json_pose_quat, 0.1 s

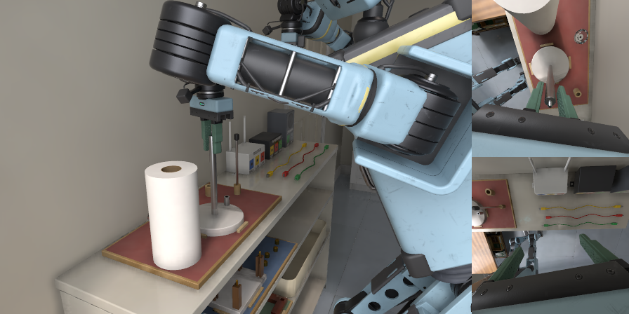R 324 -380 365, 0 0 -100, 0 -100 0, 110. L 449 50 216, 0 0 -100, 83 -56 0, 27. Base. Camera 168 808 446, 27 -91 -30, -96 -28 -1
{"right": {"position": [0.324, -0.380, 0.365], "rotation": [0.002, -1.000, -0.001, -0.001], "gripper": 0.110}, "left": {"position": [0.449, 0.050, 0.216], "rotation": [0.001, 0.884, 0.468, -0.001], "gripper": 0.027}, "base": [0.000, 0.000, 0.000]}

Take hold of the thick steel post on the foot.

{"left": {"position": [0.448, 0.050, 0.216], "rotation": [0.001, 0.911, 0.413, -0.001], "gripper": 0.000}}
